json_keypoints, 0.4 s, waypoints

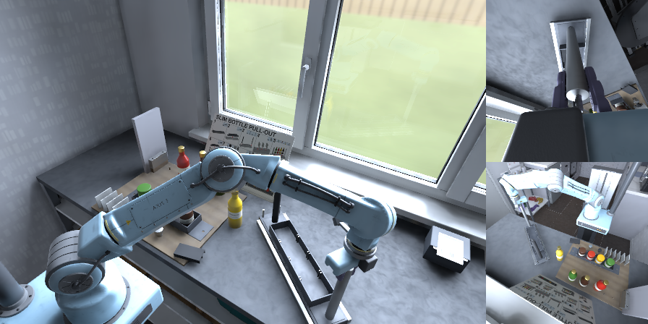R 424 -542 250, 0 0 -100, -86 52 0, 25. Base. Camera -80 -539 886, 69 43 -58, 54 -84 1
{"arm": {"points": [423.7, -542.7, 370.4, 443.0, -553.8, 250.4, 404.8, -530.8, 250.4]}, "base": [0.0, 0.0, 0.000]}

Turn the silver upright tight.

{"arm": {"points": [413.5, -551.7, 371.3, 413.6, -561.0, 251.2, 411.7, -541.1, 251.4]}}
